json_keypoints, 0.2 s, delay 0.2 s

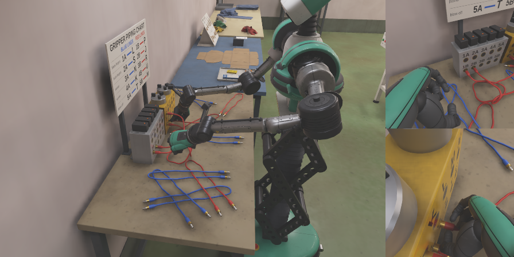R 581 -83 40, 49 31 -82, -5 -92 -38, 10, tips 17 30 106, 17 65 108, 7 44 72, -10 41 63, -22 39 57. L 433 322 180, -1 -50 -87, -100 3 -1, 13, tips 18 -27 106, 17 -67 108, 6 -43 74, -10 -40 66, -22 -39 59. Base. Camera 241 1202 818, 15 -84 -53, -99 -17 0
{"right": {"points": [522.7, -120.4, 137.8, 581.6, -69.2, 45.5, 580.1, -96.6, 34.1], "thumb": [16.9, 29.5, 106.3], "index": [17.5, 64.8, 107.8], "middle": [6.5, 43.6, 72.2], "ring": [-10.1, 40.6, 63.0], "little": [-21.5, 38.7, 56.5]}, "left": {"points": [434.4, 381.7, 284.1, 416.8, 322.8, 179.8, 449.9, 321.8, 180.0], "thumb": [17.6, -27.0, 106.0], "index": [17.2, -66.9, 108.0], "middle": [6.3, -43.4, 74.2], "ring": [-9.9, -40.2, 65.8], "little": [-21.7, -39.3, 59.2]}, "base": [0.0, 0.0, 0.000]}

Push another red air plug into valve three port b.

{"right": {"points": [509.8, -123.8, 147.6, 567.7, -69.4, 56.4, 568.0, -96.5, 45.2], "thumb": [17.0, 29.7, 106.3], "index": [17.2, 64.7, 107.6], "middle": [6.5, 43.6, 74.2], "ring": [-9.9, 40.5, 66.0], "little": [-20.8, 38.6, 59.9]}, "left": {"points": [434.4, 381.8, 284.2, 416.6, 322.8, 179.8, 450.0, 321.8, 180.0], "thumb": [17.6, -26.8, 106.3], "index": [17.1, -67.1, 108.1], "middle": [6.2, -43.4, 74.1], "ring": [-9.9, -40.2, 65.6], "little": [-21.5, -39.3, 59.3]}, "base": [0.1, 0.0, 0.000]}
